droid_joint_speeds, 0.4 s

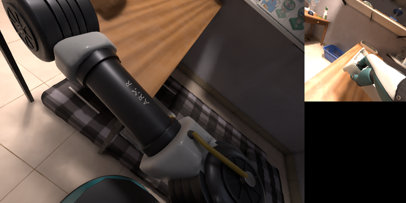R joints 116 2 43 -48 -92 55, 792 -381 908, 25 -26 -93, 27 -91 33, 0, tips 17 41 123, 21 53 126, 6 49 125, -12 46 121, -27 49 109. Torso joints 13. Base. Head -56 40. Camera 277 -72 1025, 4 -63 -78, -72 -56 42

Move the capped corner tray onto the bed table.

[0.00, 0.00, 0.00, 0.00, 0.00, 0.00, 0.99, 0.000, 0.000, 0.000, 0.000, 0.000, 0.000, 0.000, 0.000, 0.000, 0.000, 0.000, 0.000, 0.000, 0.000, 0.000, 0.000, 0.036, 0.025, 0.333, 0.00, 0.00]
